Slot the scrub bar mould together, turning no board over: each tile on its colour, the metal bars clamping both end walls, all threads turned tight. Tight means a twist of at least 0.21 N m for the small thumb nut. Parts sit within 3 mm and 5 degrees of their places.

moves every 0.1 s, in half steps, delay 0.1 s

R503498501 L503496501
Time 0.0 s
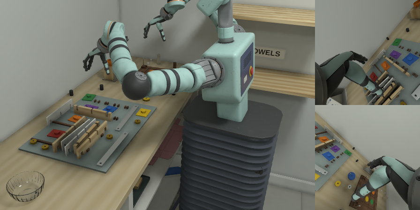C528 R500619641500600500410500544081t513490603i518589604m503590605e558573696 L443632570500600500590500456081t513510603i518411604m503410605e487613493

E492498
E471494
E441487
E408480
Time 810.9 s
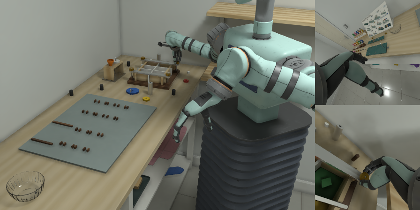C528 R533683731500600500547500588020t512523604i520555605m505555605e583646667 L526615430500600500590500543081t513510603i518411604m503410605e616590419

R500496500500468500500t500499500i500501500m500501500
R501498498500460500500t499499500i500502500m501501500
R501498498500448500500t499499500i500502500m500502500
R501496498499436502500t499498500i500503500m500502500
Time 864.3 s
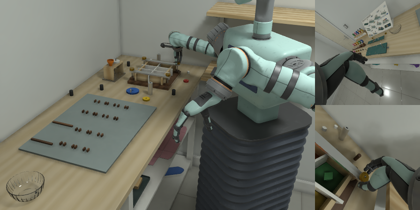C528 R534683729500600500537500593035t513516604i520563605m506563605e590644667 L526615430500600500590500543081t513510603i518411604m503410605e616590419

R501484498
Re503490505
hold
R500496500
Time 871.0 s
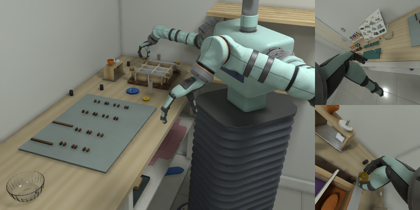C528 R483683747500600500415500553031t513518604i520561605m506561605e565639695 L519615452500600500591500542081t513510603i518411604m503410605e609590442

hold
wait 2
R500494500
hold
Rt500501500
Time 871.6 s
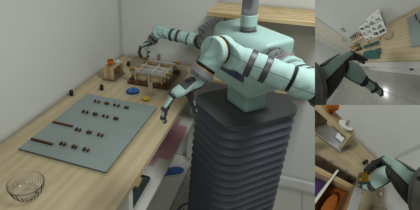C528 R483683747500600500415500553031t513517605i520561605m506561605e564639695 L519615452500600500591500542081t513510603i518411604m503410605e609590442

hold
R503496500
Rt500506500i500495500m500494500
R503496500500504500500
R503496500500514500500i500495500
R501496498500526500500t500504499i500499500m500499499
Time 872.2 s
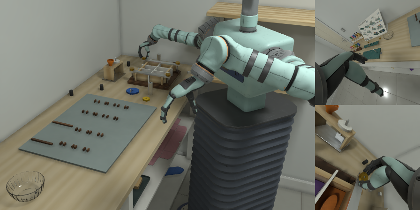C528 R483683747500600500416500554024t513520605i520557605m506557606e564639695 L519615452500600500591500542081t513510603i518411604m503410605e609590442

R501498498500548500500t501513496i500496498m499495497
R501498498500574500500t502521493i499492497m499491496
R500496500500588500500t502514496i499495498m499493497e463520488
R500496500500592500500t503516495i499493498m500492497
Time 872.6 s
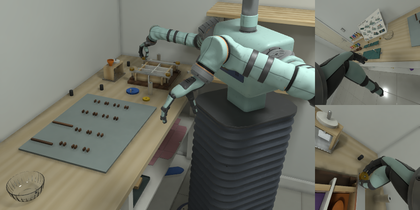C528 R483683747500600500448500585020t512523604i520556604m505556605e561641694 L519615452500600500591500542081t513510603i518411604m503410605e609590442

R500496500500594500500t503519493i499492498m500490496
R502496501502594501500t504521492i499491497m500489495
R502494501501594498500t504522492
R502494501501594498500m499490496
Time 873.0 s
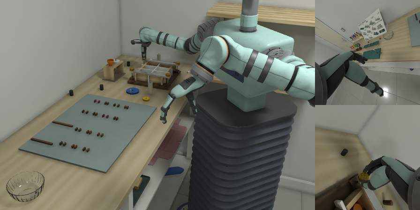C528 R483683747499600500516500599019t512523604i520554604m506556604e543646688 L519615452500600500591500542081t513510603i518411604m503410605e609590442

R503494500501590498500i498492498
R503494500500584500500t505521493i498493499
R503494500500562500500
R504494498500528500500t505519494i499494498m500491497
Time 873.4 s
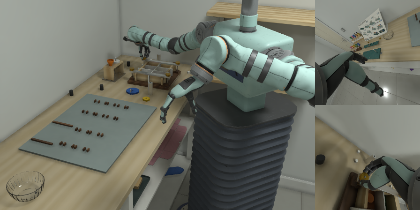C528 R483683747500600500572500569019t511523604i519555605m505556604e523638682 L518615452500600500591500542081t513510603i518411604m503410605e609590442

R504494498500508500500t504515496i499495498m500493498
Rt504511497i500497498m500495498
Rt503512497i499496499m500494498
R503496497500490500500t502507499i500498500m500497499
